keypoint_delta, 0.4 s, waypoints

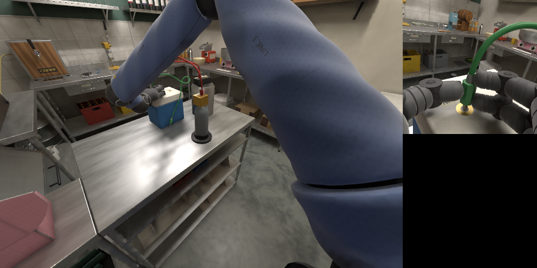R -282 272 797, -6 10 99, 99 -13 8, 9, tips 0 -18 159, 15 13 160, -15 13 161. Base. Camera 1342, 0 60 80, 100 0 0

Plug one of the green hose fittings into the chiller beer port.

R500506500508498502491500500t500515492i500488493m500486492 B500500500
